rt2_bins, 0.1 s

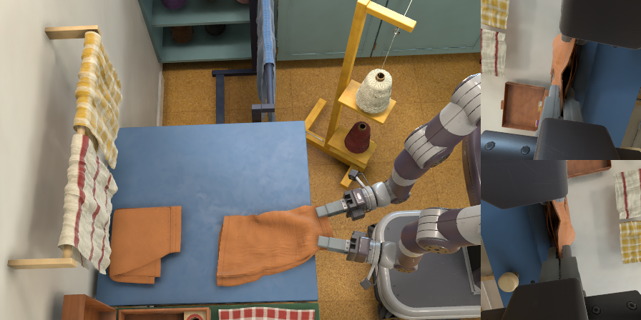R 499 -19 814, 97 24 -4, 4 0 100, 6. L 503 67 816, 97 -24 -3, -3 0 -100, 7. Base. Camera 671 440 2246, 3 -40 -91, -100 3 -5

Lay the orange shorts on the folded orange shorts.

0 132 127 135 127 130 128 246 132 128 134 128 130 128 244 128 128 128
